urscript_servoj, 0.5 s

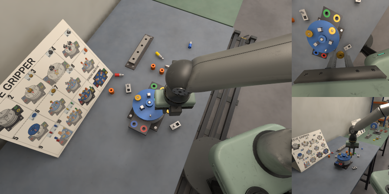R joints -41 13 12 119 -4 49 -107, 297 323 151, 0 -1 -100, -30 -95 1, 24. Torso joints 523. Base. Camera 155 464 686, 37 -14 -92, -34 -94 1
servoj([-0.7074, 0.2261, 0.2171, 2.0768, -0.0718, 0.8502, -1.8685])
rq_move(200)
set_torso([0.523])
set_base([0.000, 0.000, 0.0000])

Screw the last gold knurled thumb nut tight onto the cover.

servoj([-0.6550, 0.3730, 0.3526, 1.9186, -0.1698, 0.8782, -2.6865])
rq_move(252)
set_base([0.000, 0.000, 0.0001])
